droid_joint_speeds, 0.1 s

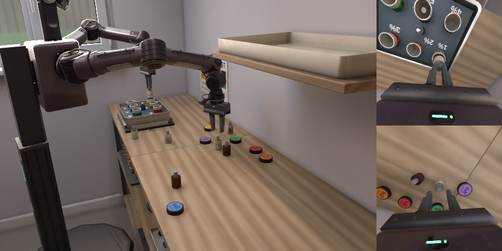R joints 103 44 -124 61 -73 19 92, 580 -414 96, 0 -1 -100, -27 96 -1, 36. L joints 116 29 -128 73 -72 29 132, 592 251 177, 0 0 -100, -2 100 0, 12. Torso joints 731. Base. Camera -225 -1463 587, 50 80 -33, 84 -55 -6

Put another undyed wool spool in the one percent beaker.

[-0.14, 0.01, 0.02, -0.06, 0.14, 0.02, -0.06, 0.67, -0.11, 0.02, 0.02, 0.02, 0.08, -0.09, 0.05, 1.00, 0.000, 0.000, 0.000, 0.00]
